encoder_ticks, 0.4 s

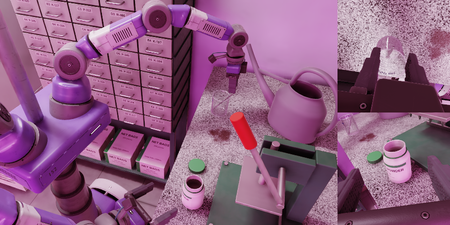R joints 31 54 18 107 74 44 20, 506 -53 146, 35 90 -26, 93 -37 0, 94. L joints 32 48 -5 54 -11 62 -22, 512 533 154, 9 1 -100, 17 -98 0, 39. Torso joints 354. Camera 732 -420 873, -35 65 -68, 88 48 0
2403,2657,2255,3269,2886,2547,2277,94,2416,2596,1988,2658,1922,2756,1793,39,354

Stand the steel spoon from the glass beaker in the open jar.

2403,2657,2256,3269,2886,2547,2276,94,2426,2634,1988,2650,1924,2725,1791,23,354
